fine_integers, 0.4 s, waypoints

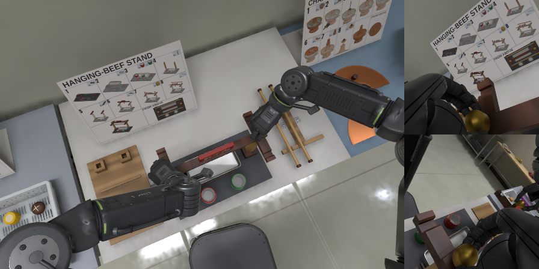R 515 -138 268, 0 0 -100, -52 86 0, 22, tips 12 22 104, 20 57 105, 6 56 105, -8 34 51, -17 33 46. L 466 158 268, 0 0 -100, -87 -49 0, 22, tips 13 -22 104, 20 -56 105, 5 -56 105, -8 -33 50, -18 -34 45. Base. Camera 329 95 1047, 27 -7 -96, -25 -97 0
51525,-13800,26754,-8449,30257,28,2199,1211,2193,10431,1995,5702,10497,589,5602,10510,-799,3400,5081,-1728,3326,4588,46582,15842,26757,-27071,15885,65,2204,1314,-2153,10421,2039,-5612,10509,490,-5623,10494,-801,-3349,5027,-1797,-3359,4527,0,0,0

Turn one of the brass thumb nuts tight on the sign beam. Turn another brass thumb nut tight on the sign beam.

51446,-13810,26784,4278,31112,15,664,1506,4400,9730,1899,4702,10197,477,4502,10111,-796,3403,4824,-1728,3326,4388,46404,15865,26714,-17081,26416,41,721,1414,-4253,9721,1839,-4612,10209,487,-4625,10093,-801,-3449,4827,-1797,-3459,4327,-7,0,-3
